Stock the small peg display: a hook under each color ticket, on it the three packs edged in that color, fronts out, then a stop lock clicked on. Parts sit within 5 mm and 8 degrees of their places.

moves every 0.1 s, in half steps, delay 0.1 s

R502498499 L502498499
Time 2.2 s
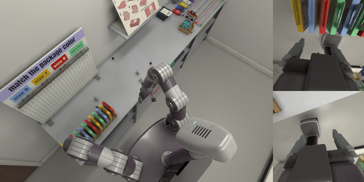C566 R525806370500600500571500570094e538683352 L417808274501600500571500571094e449689263

L502486499
L502468499
L504446499
L502426499
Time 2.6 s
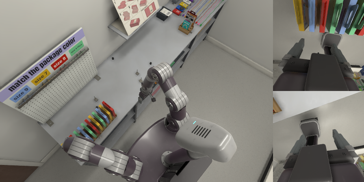C566 R525806370500600500571500570094e538683352 L417803274501600500571500571094e451687262

L503428497
L503442497
L502462499
L500480500
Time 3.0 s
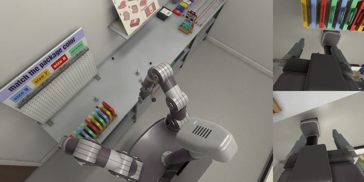C566 R525806370500600500571500570094e538683352 L417789274501600500571500571094e459678260

L500492500
L502496499
hold
hold
hold
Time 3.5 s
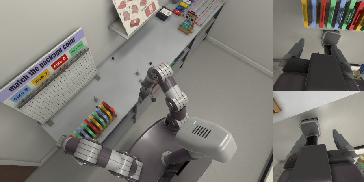C566 R525806370500600500571500570094e538683352 L417788274501600499571500571094e461677259

hold
L501498498
L503496497
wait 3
B500500499
B503497493
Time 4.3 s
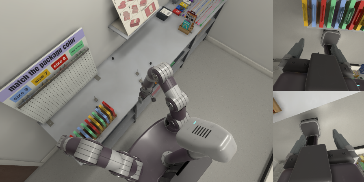C566 R525806370500600500571500570094e538683352 L417787273501600499571500571094e461677259

B508491481
B514484468
B519479456
B523474446
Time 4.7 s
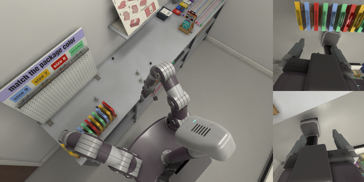C566 R531806375500600501575499566094e543683358 L418787284501600500574499567094e461677269

B526469438
B528466432
B529464427
B530463425
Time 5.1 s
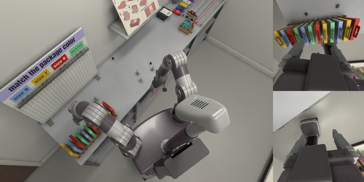C566 R553806394500600500586500552094e562683374 L425787325501600499585499552094e464677301

B531463425
B530464427
B528466432
B525470439
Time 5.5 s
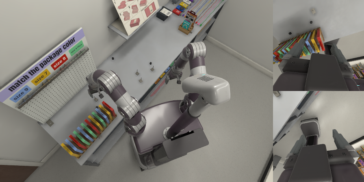C566 R584806410500600500595500531094e588683388 L445787372501600499595500531094e477677340

B521474448
B517480458
B513486469
B508491481
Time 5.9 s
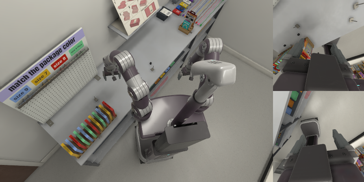C566 R609806416500600500599500515094e609683394 L465787402500600499599500515094e491677364

R495498497
hold
hold
hold
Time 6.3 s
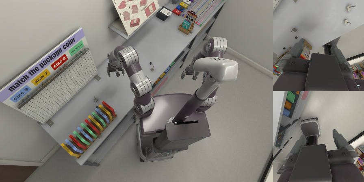C566 R614806417500600500599500511094e613683395 L470787408500600499599500512094e495677369

hold
hold
hold
hold
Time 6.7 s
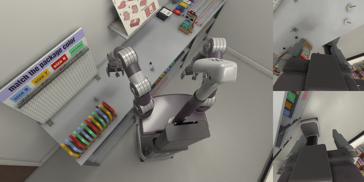C566 R614806417500600500599500512094e613683395 L469787408501600499599500512094e495677369

L515506508500496500460
L533516522501492502460
L555528541499488504460
L573536555499484504471
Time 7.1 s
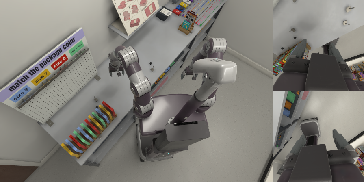C566 R614806417500600500599500512094e613683395 L473789410500600499599500515065e496678372

L583540560502482506500
L585542562504480507500
L587544561506480507500
L589544561507480504500
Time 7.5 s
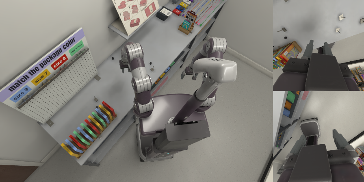C566 R614806417500600500599500512094e613683395 L489798423494600498596506528036e504685383

L591544560509480504500
L591544560510480506500
L590544558510480506500
L592544556512480505500
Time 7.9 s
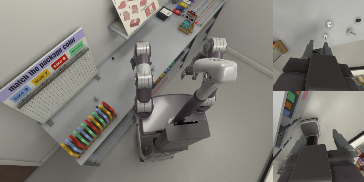C566 R614806417500600500599500512094e613683395 L508808437489599502590509543036e516695394

L594544555516480506500
L594544555518480505500
L593546553520480505500
L593546552520480505500
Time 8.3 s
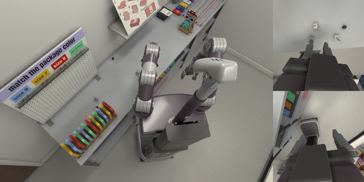C566 R614806417500600500599500512094e613683395 L528819450483598509582509557036e531707401

L588544551521480502500
L579544547523482502500
L553542535517488502500
L527534522510494499500
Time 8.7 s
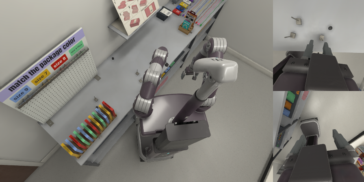C566 R614806417500600500599500512094e613683395 L547829461476595520572503569036e544724403

L508524512
L499512504504500499500
L496504501
L498500499
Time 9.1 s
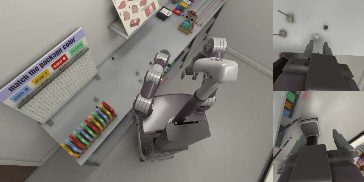C566 R614806417500600500599500512094e613683395 L551835464476594523570500572036e547731404

hold
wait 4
L497498497
hold
L498498499
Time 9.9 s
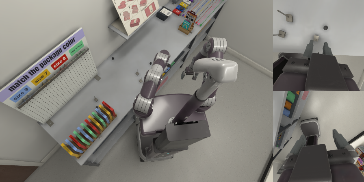C566 R614806417500600500599500512094e613683395 L550835464476594524570500571036e547731404

hold
hold
L492518494
L487540491
L483556498
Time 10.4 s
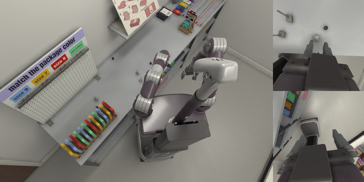C566 R614806417500600500599500512094e613683395 L550837464476594524570500571036e546733404

L482560509
L484548509
L491528506502502499500
L497510503
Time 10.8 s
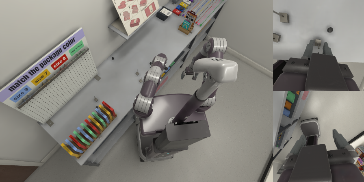C566 R614806417500600500599500512094e613683395 L546849465476594523570500572036e545744406

L498502499
hold
hold
L499498498500500500464
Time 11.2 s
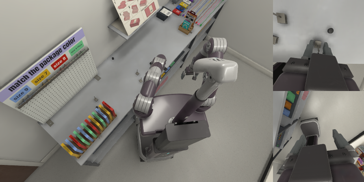C566 R614806417500600500599500512094e613683395 L546851465476594524570500571036e544746406

hold
hold
hold
hold
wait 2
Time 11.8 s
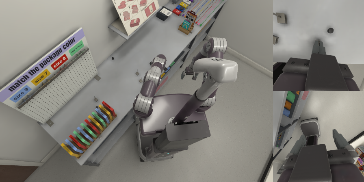C566 R614806417500600500599500512094e613683395 L546851465476594524570500571004e544746406

Le502494506
hold
L501488496
Re499500502 L506466490e507462502
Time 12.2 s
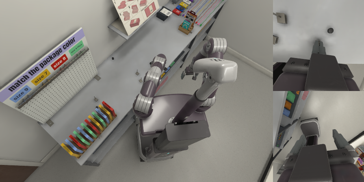C566 R614806417500600500599500512094e613683395 L546851465476594524570500571004e545745407

L505440480497498497500
L495412472488494493500
L471400470481492484500
L440406477481496470500
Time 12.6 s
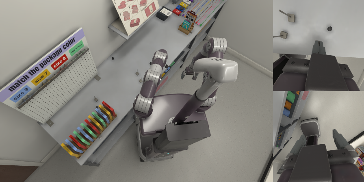C566 R614806417500600500599500512094e613683395 L546836462479596519569501573004e544731407

L411422485493500467500
L392434492510504477500
L383442488524506489500
L381446482531506500500
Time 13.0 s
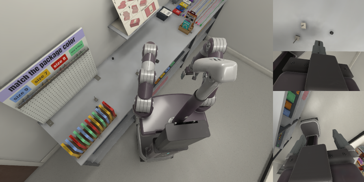C566 R614806417500600500599500512094e613683395 L527820459499598520569486571004e526710405

Re499500498 L390450478535504507500e435440468
L403454477535502513500e449454466
Re499500504 L411456478533502516500e457468462
L404452476537502521500
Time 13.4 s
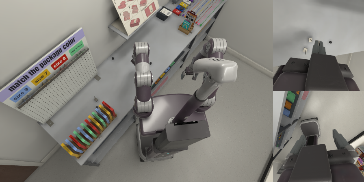C566 R614806417500600500599500512094e613683394 L505810454495589545572472564004e513697397

L395438472543500528500
L388430468546496533500
L387424466545492537500
L387422464543488542500
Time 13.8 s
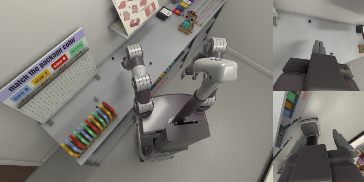C566 R614806417500600500599500512094e613683395 L482796448478568570578469554004e503691387

L386420462541484545500
L389420458537480546500
L392420453533478547500
L395416448534476549500
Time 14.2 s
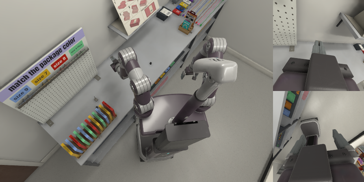C566 R614806417500600500599500512094e613683395 L458779440452535581580481556004e494691380

L399412442534476549500
L406410436536474550500
L409408433539474552500
L417412440536474550500
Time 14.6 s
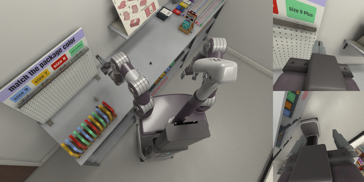C566 R614806417500600500599500512094e613683395 L437760427433493574574494567004e485695375

L424422450533476545500
L436444472524482535500
L452470500513490517500
L469488515505496505500
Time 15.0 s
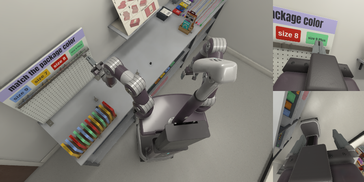C566 R614806417500600500599500512094e613683395 L421746419430459559564501577004e475703373

L483496513
L493498506
L499498502
hold
